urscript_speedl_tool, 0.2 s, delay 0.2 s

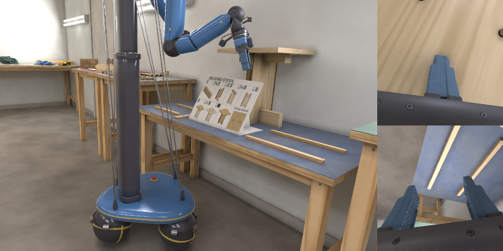R 256 43 1196, 28 95 -13, 35 3 94, 67. L 374 -66 1715, 55 74 -39, -60 1 -80, 0. Base. Camera 1089, 1 26 97, 100 -4 0

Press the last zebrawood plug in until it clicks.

speedl(in_tool([0.000, 0.000, 0.000, 0.00, 0.00, 0.00]), a=5) # right
rq_move(72) # right
speedl(in_tool([-0.016, 0.000, 0.015, 0.00, 0.00, 0.00]), a=5) # left
rq_move(254) # left
set_base([0.000, 0.000, 0.00])
